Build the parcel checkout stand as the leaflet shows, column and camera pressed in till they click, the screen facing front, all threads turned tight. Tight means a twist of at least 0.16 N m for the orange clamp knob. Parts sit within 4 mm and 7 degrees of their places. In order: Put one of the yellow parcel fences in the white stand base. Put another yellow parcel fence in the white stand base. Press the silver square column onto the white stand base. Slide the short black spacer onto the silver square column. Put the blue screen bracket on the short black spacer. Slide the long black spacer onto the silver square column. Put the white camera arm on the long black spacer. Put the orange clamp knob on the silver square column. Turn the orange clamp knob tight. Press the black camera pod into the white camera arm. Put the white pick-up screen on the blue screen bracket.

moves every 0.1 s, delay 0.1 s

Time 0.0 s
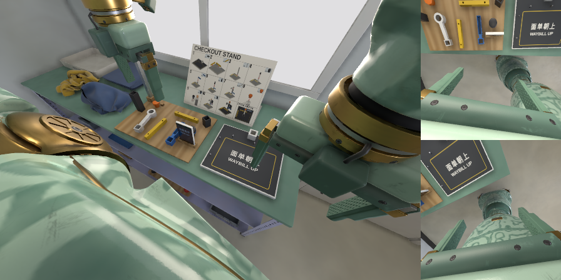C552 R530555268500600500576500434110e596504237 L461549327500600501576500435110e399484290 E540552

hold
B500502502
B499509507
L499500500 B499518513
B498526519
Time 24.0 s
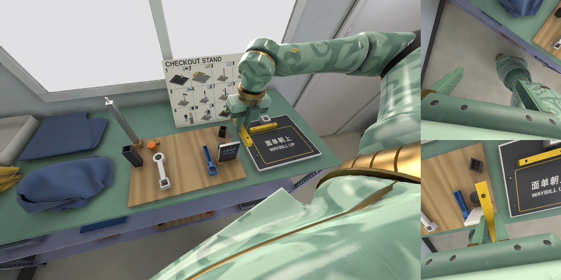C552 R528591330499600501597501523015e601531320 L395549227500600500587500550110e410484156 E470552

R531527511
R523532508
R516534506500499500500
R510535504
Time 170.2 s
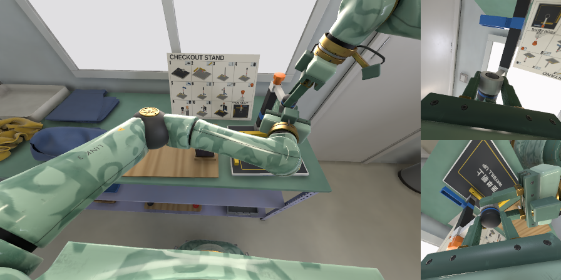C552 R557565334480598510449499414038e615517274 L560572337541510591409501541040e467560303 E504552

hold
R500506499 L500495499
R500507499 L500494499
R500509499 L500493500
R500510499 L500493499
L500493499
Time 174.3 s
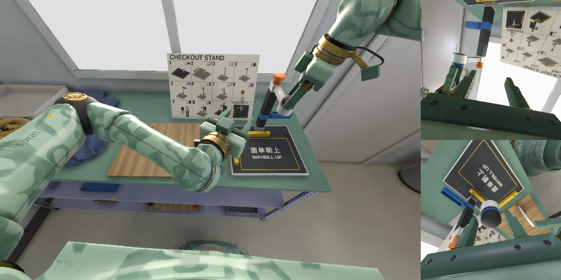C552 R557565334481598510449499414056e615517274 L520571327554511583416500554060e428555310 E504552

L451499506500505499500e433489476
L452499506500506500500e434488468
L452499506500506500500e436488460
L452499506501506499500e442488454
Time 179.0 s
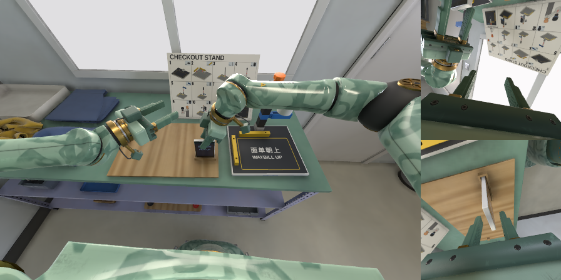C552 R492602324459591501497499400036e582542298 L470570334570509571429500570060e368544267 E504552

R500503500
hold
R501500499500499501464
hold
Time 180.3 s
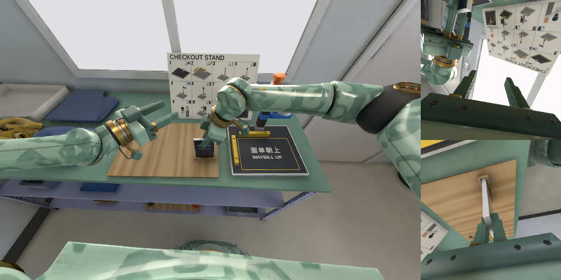C552 R492602324458591501497499400010e582543298 L470570334570509571429500570060e368544267 E504552

R513462494 L500500499
R528470490
R543482484e542486481
R549489482
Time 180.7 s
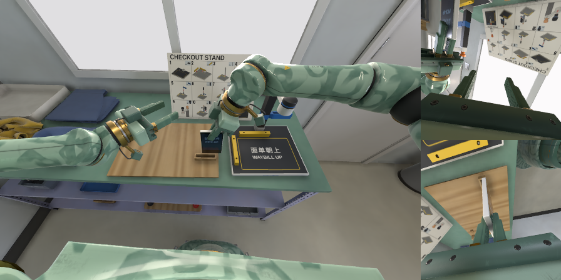C552 R501589321458591501497500400010e590535295 L470570334570509571429500570060e368545267 E504552

R551491481
R550492481
R550492482
R551491485
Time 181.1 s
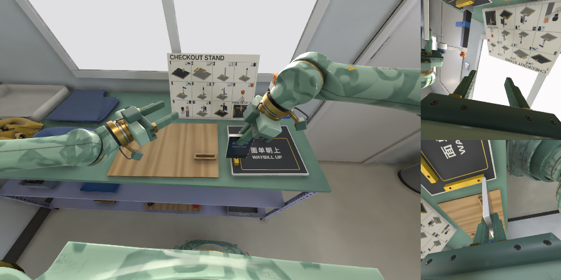C552 R523585312458591501497500400010e610533283 L470571334570509571429500570060e368545267 E504552

R552491487
R553491491499499500500
R553491495
R554491498
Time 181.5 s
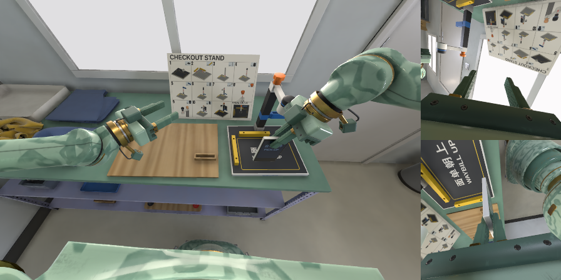C552 R546582308458591501498500400010e625532265 L470570334570509571429500571060e368545267 E504552

R554492501
R553492505500499499500
R551491509
R543490521e501494497
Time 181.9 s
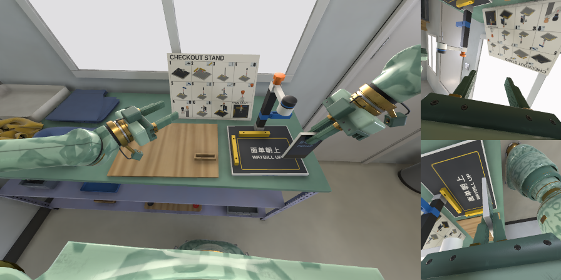C552 R570578309459591501499500400010e632533249 L470570334570509571429500570060e368545267 E504552

R532489535e493489516
R515489546
R501490551
R494491552
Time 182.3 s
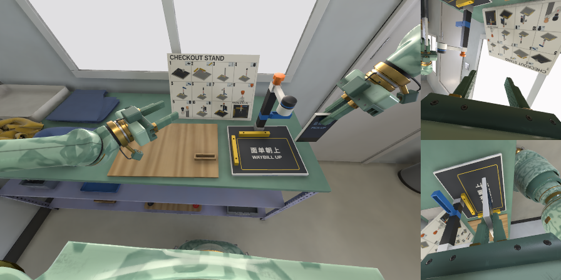C552 R580573325459591500499499400010e630529255 L470571334570509571429500570060e368545267 E504552

R491492552
R490492552
R490492552
R491497548
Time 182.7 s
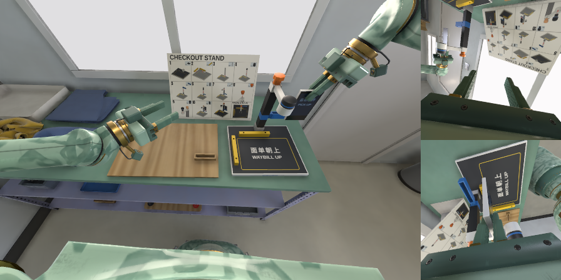C552 R577569349458591499499499400010e616526275 L470571334570509571429500570060e368545267 E504552

R492503540
R495510524
R499515508
R501511501501500500500
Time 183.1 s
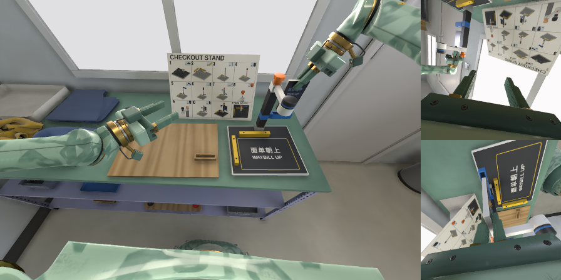C552 R574572363458591500499499400010e599526290 L470571334570509571429500570060e368545267 E504552

hold
hold
R500499499
R501500499500500500509
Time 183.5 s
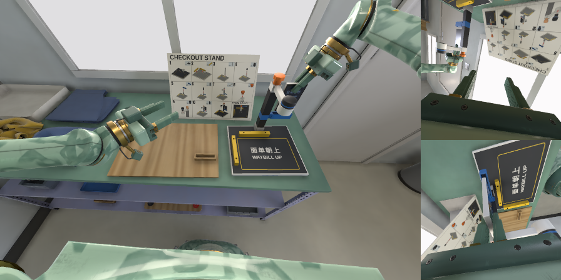C552 R574574363458591500499500400010e599528290 L470571334570509571429500570060e368545267 E504552

R501501500
R500503500500499499500
R500504499
R500505499500500500500
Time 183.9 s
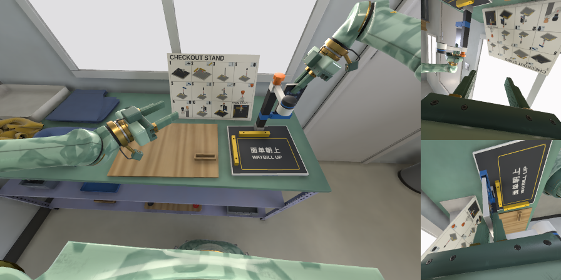C552 R574575363459591500500500400010e598528290 L470571334570509571429500570060e368545267 E504552

R500506499
R500508499
R500508500
R500507500
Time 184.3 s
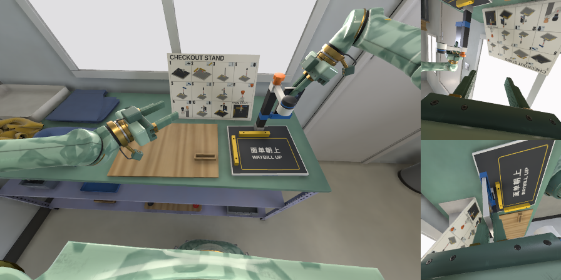C552 R574579363459591500500500400010e599530290 L470571334570509571429500570060e368545267 E504552

R500507499
R500507499
R500504499
hold
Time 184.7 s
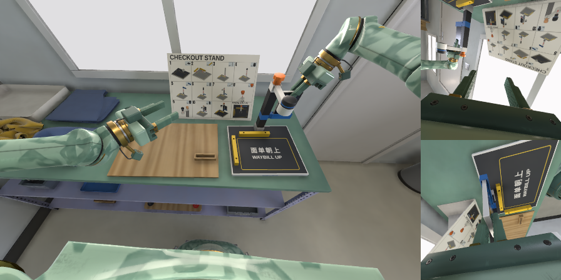C552 R574582363459591500500500400010e599532290 L470571334570509571429500570060e368545267 E504552

hold
R500500500500500500524
hold
hold
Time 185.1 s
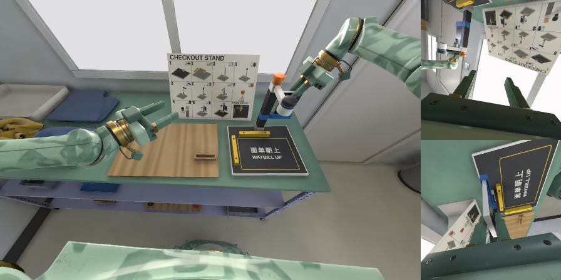C552 R574582363458591500500500400033e599532290 L470571334570509571429500570060e368545267 E504552

hold
hold
R500499499
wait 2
R500491499
R500480499
R502469497
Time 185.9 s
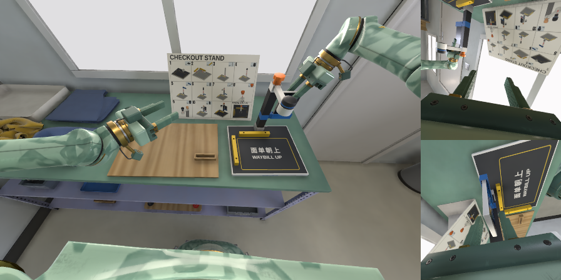C552 R574581363458591500500500400034e599532290 L470571334570509571429500570060e368545267 E504552

R505462493500500500512
R515465483
R525472473499500500510
R532477467
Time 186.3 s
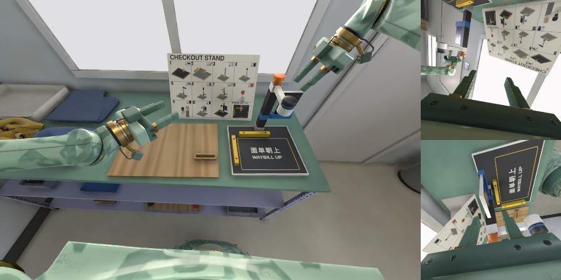C552 R577567359459591500500500400046e603524287 L470571334570509571429500570060e368545267 E504552

R533479465500500500511
R532480465
R531480466499499500509
R530482468
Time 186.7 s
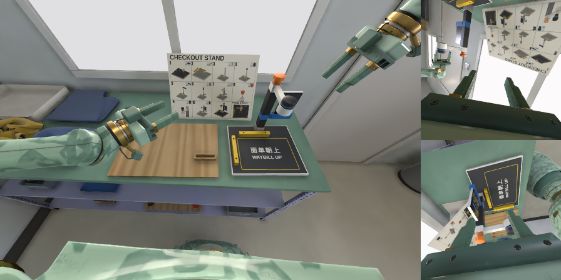C552 R591557345459591501499501400067e617519272 L470571334570509571429500570060e368545267 E504552

R527484471499500500504
R521488477
R513491485
R506496493
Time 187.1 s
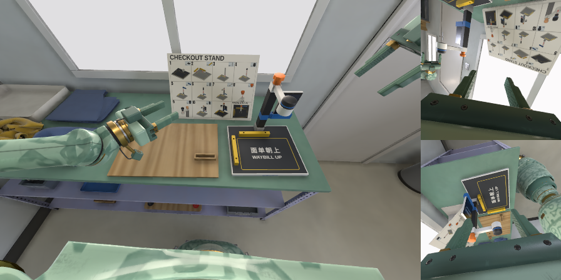C552 R603550332459591501499500400080e624517262 L470571334570509571429500570060e368545267 E504552

R502499498
hold
hold
hold
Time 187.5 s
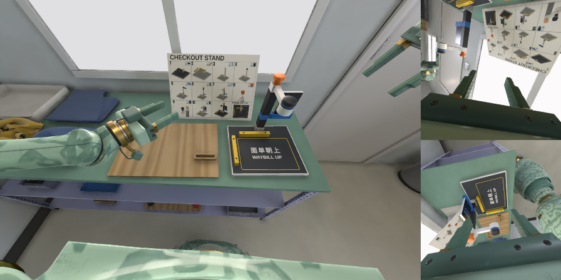C552 R605549331460591500500500400080e625517260 L470571334570509571429500570060e368545267 E504552

hold
hold
hold
hold
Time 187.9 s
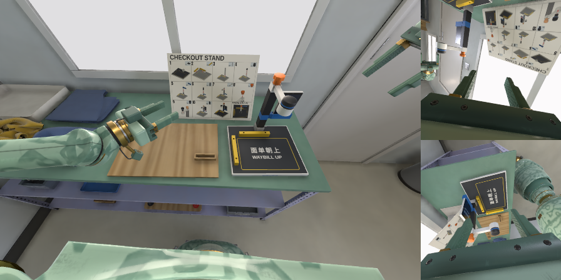C552 R605549331460591500500500400080e625517260 L470571334570509571429500570060e368545267 E504552

hold
hold
hold
hold
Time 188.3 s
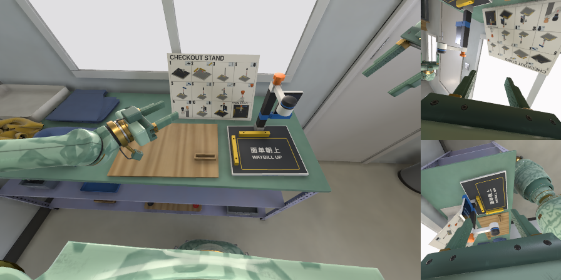C552 R605549331460591500500500400080e625517260 L470571334570509571429500570060e368545267 E504552

done
